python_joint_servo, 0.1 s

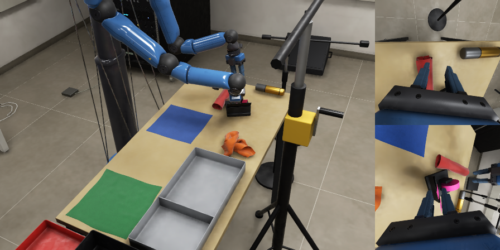R joints -6 47 43 36 -104 -17, 618 -35 140, -29 55 -78, -35 70 62, 22. L joints 8 9 102 1 -100 -108, 525 275 86, 20 0 -98, 96 -18 20, 40. Torso joints 771. Base. Camera 1190 -1476 1165, -40 69 -60, 89 46 -6
right.servo_j([-0.096, 0.813, 0.756, 0.633, -1.812, -0.292])
right.gripper.move(0.022)
left.servo_j([0.146, 0.159, 1.786, 0.026, -1.740, -1.887])
left.gripper.move(0.040)
torso.move(0.771)
base.move(0.000, 0.000, 0.000)

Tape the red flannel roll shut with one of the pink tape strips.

right.servo_j([-0.101, 0.859, 0.659, 0.627, -1.764, -0.319])
left.servo_j([0.146, 0.158, 1.787, 0.026, -1.741, -1.886])
